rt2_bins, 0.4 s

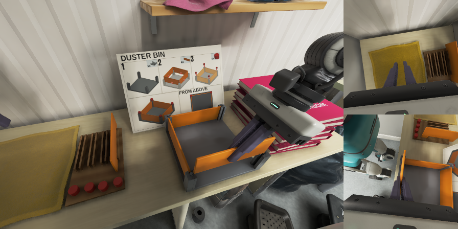R 297 -217 129, -1 43 -90, 100 2 0, 5. L 535 372 165, 25 1 -97, 2 -100 0, 20. Base. Head -15 42. Camera 151 -22 438, 72 -19 -67, -26 -97 0

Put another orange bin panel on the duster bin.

0 128 128 121 128 128 128 254 128 128 128 128 128 128 215 128 128 128 128 128
